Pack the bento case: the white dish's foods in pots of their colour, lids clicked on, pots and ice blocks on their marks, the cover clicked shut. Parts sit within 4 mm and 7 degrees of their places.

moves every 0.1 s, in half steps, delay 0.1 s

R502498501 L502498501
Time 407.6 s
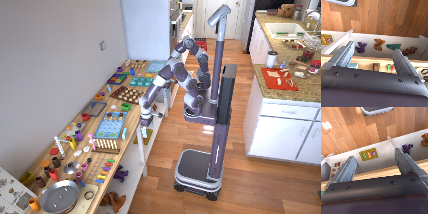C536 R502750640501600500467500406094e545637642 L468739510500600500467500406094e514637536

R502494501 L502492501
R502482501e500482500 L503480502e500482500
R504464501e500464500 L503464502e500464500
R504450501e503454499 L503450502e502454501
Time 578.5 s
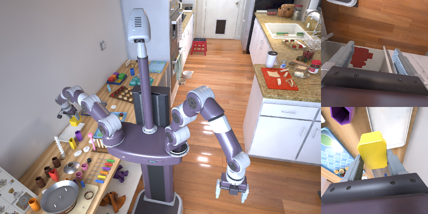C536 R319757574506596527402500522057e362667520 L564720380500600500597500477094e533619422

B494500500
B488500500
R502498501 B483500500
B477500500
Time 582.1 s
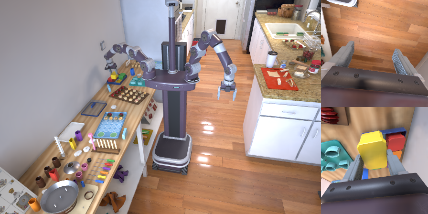C536 R363757767506596527403500522057e405667711 L607720572500600500597500477094e576619612

B475500500
B480500500
B486500500
B491500500
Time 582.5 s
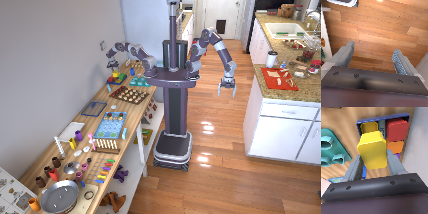C536 R365757777506596527403500522057e408667722 L609720582500600500597500477094e578619623

B496500500
hold
hold
hold
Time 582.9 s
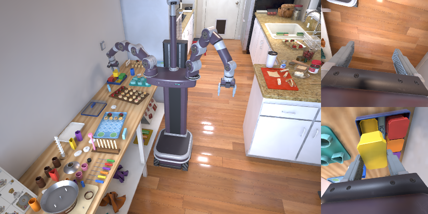C536 R365757778506596527403500522057e408667724 L609720584500600500597500477094e579619626

hold
R509538497500506500500
R516578494500512500500
R513592495500510500500
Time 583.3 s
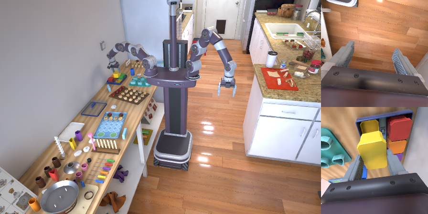C536 R367763778507596526403500525057e408669725 L609720584500600500597500477094e579619626

R504582498
R500562500
R501538498
R501514498
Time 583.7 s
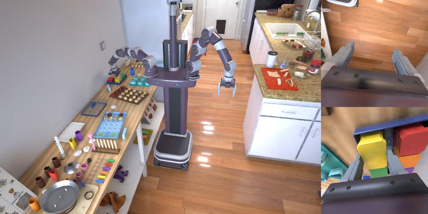C536 R368779778508596526404500528057e406682726 L609720584500600500597500477094e579619626

hold
R501502498
hold
R500498500
hold
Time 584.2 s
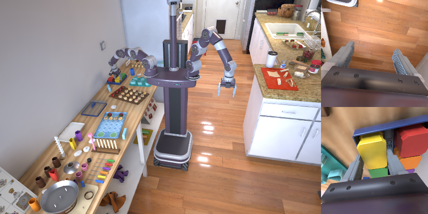C536 R368779778508596526404500528057e406684726 L609721584500600500597500477094e579619626

hold
hold
R501498498502500501510
R501498498500500500509
R501500498500500500500
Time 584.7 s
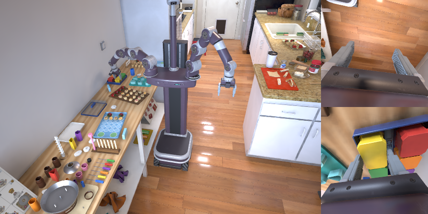C536 R368779778508596526404500528059e406683726 L609720584500600500597500477094e579619626

R500498500
R501496498
R501476498
R502452494
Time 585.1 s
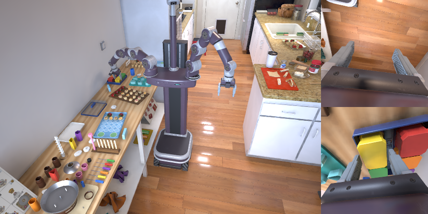C536 R368779778508596526404500528066e406683726 L609720584500600500597500477094e579619626

R509456455499500502500
R522480404496498502500
R528494374494496501500
R527498368494496501500
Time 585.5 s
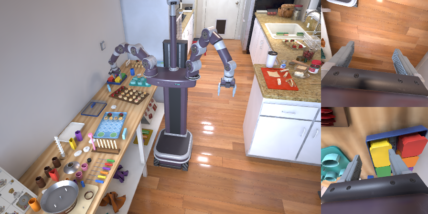C536 R371772765506597525404499527066e407671722 L609720584500600500597500477094e579619626

R527500368493496500500
R529500369493496500500
R529500369493496500500
R529500369
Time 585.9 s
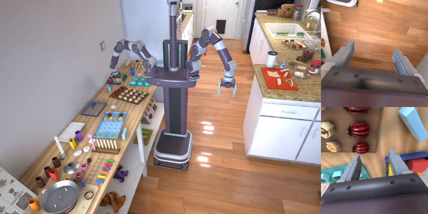C536 R377772738505597522403499524066e408659709 L609720584500600500597500477094e579619626

R529500369494496501500
R528500367493496500500
R528500367493496500500
R529500369493496500500
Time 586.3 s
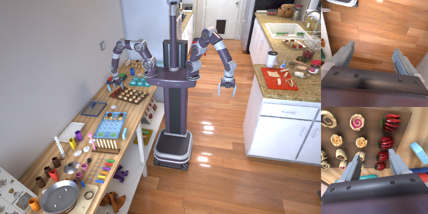C536 R382772714504598520402499522066e410653693 L609721583500600500597500477094e579619626

R529500369493496500500
R529500369493496500500
R529500369492496502500
R529500369492496502500
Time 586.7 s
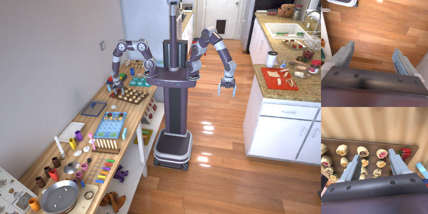C536 R389772683502599516402499519066e413650677 L609721583500600500597500477094e579619626

R529500369493496500500
R529500369491496499500
R528500367491496499500e511498420 Le498500499
R529500369493496500500
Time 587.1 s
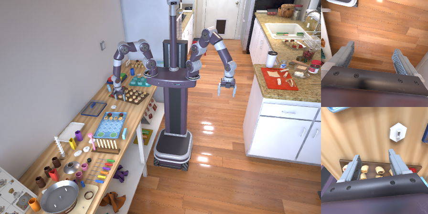C536 R396771656501599513401499516066e418649660 L609721583500600501597500477094e579619626

R529500369493496500500
R529500369491496499500
R529498369491496499500
R529498369493496500500
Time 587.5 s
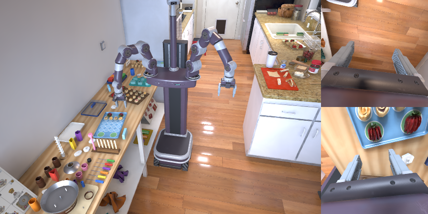C536 R401771632501600510401499514066e423650643 L609721583500600501597500477094e579619626

R528498371493498500500
R529498369491498499500
R528498371491496499500
R529498369493496500500
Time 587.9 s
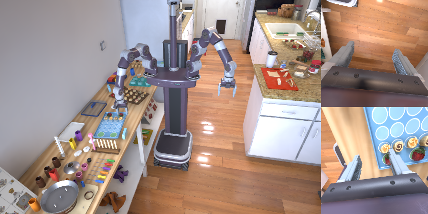C536 R408771604500600506401499512066e429654630 L609721583500600501597500477094e579619626

R528496371493496500500
R528496371493496500500
R528498371493496500500
R529498372
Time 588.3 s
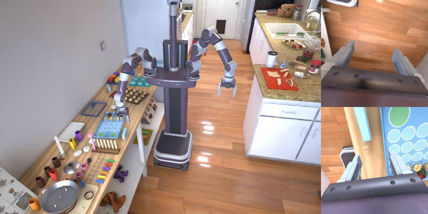C536 R415771574500600502400500508066e435662617 L610721583500600501597500477094e579619626

R520498414496498499500
R509498465
R502498494
hold
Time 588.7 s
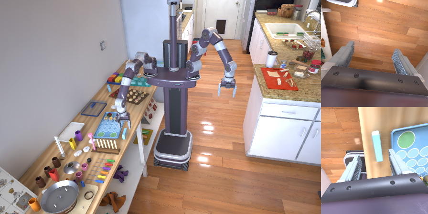C536 R418771559500600501400500507066e439670610 L610721583500600501597500477094e579619626

hold
hold
R497500501
R496500502
